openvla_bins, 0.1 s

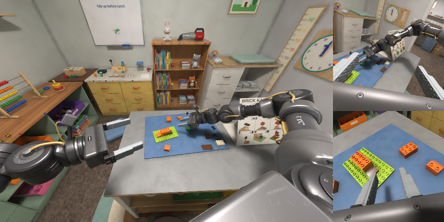R 99 81 759, -78 25 57, 34 -60 72, 42. L -109 67 349, 85 -23 48, 52 49 -70, 110. Base. Camera 1408, 0 -77 -64

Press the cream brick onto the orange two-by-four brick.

138 126 131 128 140 138 98 128 128 128 128 128 128 255 128 128 128
